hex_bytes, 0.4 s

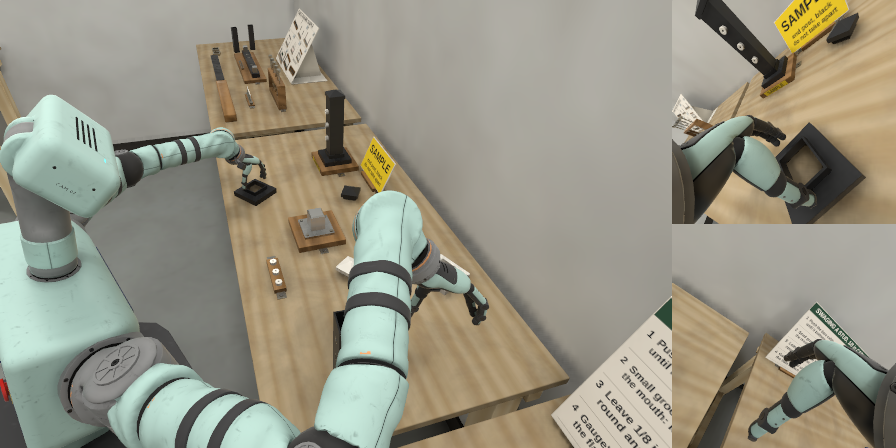R 163 517 447, 0 100 0, 100 0 -2, 81, tips 13 -10 103, 18 89 104, 3 90 105. L -263 798 1250, 0 100 0, -60 0 -80, 74, tips 13 4 104, 18 -83 105, 4 -83 105. Base. Camera 850, 0 61 79, 100 -1 0

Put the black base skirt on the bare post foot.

8027FB7F88008008000008008008008008008008008008007FB8018EF8008008004E67FF788800800869801800854800800800800
